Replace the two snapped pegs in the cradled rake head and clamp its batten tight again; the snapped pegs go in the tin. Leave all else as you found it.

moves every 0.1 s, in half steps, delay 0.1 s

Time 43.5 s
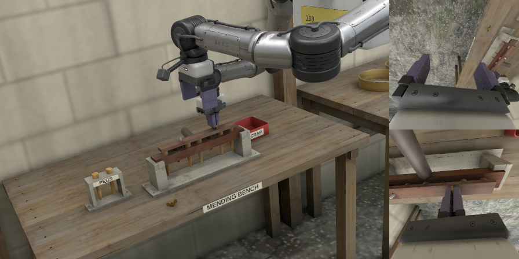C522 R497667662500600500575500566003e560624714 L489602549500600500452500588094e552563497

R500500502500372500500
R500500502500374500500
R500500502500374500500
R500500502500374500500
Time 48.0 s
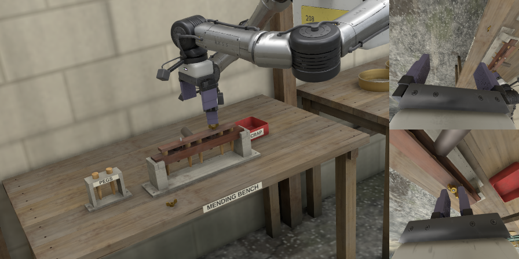C522 R497664663500600500516500599021e542604730 L489602549500600500452500588094e552563498

R500500500500624502500
R500500500502624500500
R500500498502624500500
R500500498500624500500
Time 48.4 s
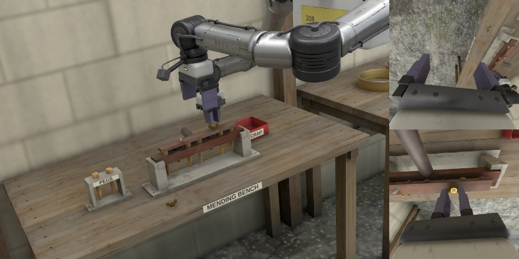C522 R497664663500600500587500550021e554618720 L489602549500600500452500588094e552563498

R500500500500624500500
R500502500500624500500
R500500498502624500500
R500502498502620500500e536544400
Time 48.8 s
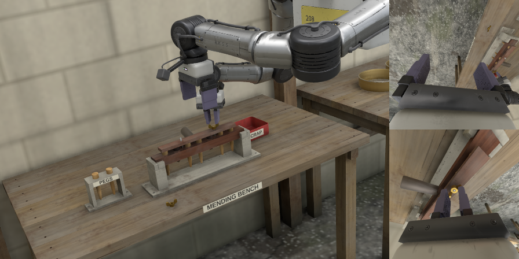C522 R497664663500600499593500464021e566631703 L489602549500600500452500588094e552563498

R498508498502602500500
R498516500502578502480e529528403
R500516500502544502500e523520418
R502512498e511510452
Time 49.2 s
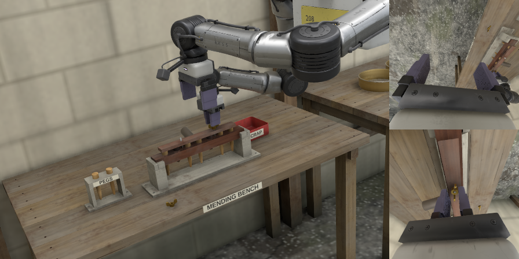C522 R497666663500600500550500414021e573639683 L489602549500600500452500588094e552563498

Re504504483
hold
hold
hold
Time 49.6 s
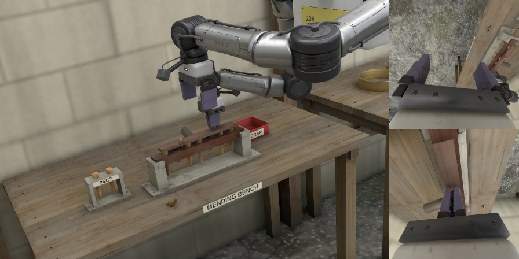C522 R497667663500600500549500413004e575641676 L489602549500600500452500588094e552563498

hold
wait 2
R498500500498450500500
R498500500498400500500e479476594
R498500500500376500500
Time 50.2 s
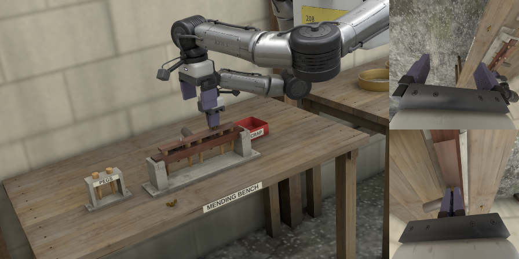C522 R497667662500600500558500419003e574640679 L489602549500600500452500588094e552563498

R498500500500374500500e464458612
R498500500500374500500
R500500500500374500500
R500500500500374500500e445442595
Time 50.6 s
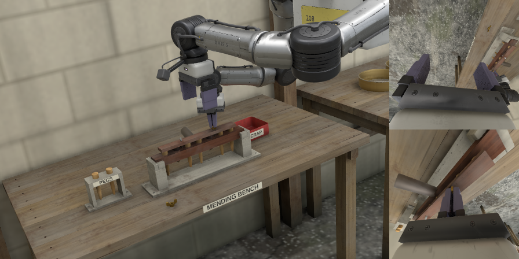C522 R497667663500600500600500494003e567632702 L489602549500600500452500588094e552563498

R500500500500372500500
R500500500500374498500
R502500500500374498500
R502500500500374500500
